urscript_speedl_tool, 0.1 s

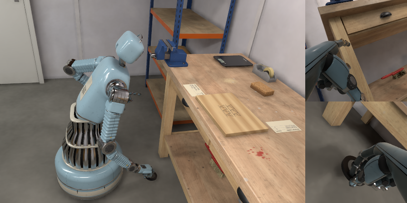R 56 1442 1272, -4 100 -3, 86 5 50, 4, tips 16 77 126, 25 99 127, 6 97 128, -9 62 59, -22 62 51. L -92 1005 1553, 58 73 -36, -77 64 6, 92, tips 16 -23 126, 29 -200 92, 6 -63 69, -9 -58 62, -21 -57 57. Camera 1507, 4 53 85, 100 -7 0

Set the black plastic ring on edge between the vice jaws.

speedl(in_tool([0.000, 0.000, 0.000, 0.00, 0.00, 0.00]), a=5) # right
rq_move(255) # right
set_thumb([0.000, 0.000, 0.000]) # right
set_index([0.000, 0.000, 0.000]) # right
set_middle([0.000, 0.000, 0.000]) # right
set_ring([-0.008, 0.014, -0.007]) # right
set_little([0.000, 0.000, 0.000]) # right
speedl(in_tool([0.000, 0.000, 0.000, 0.00, 0.00, 0.00]), a=5) # left
rq_move(36) # left
set_thumb([0.000, 0.000, 0.000]) # left
set_index([0.000, 0.000, 0.000]) # left
set_middle([0.000, 0.000, 0.000]) # left
set_ring([0.000, 0.000, 0.000]) # left
set_little([0.000, 0.000, 0.000]) # left
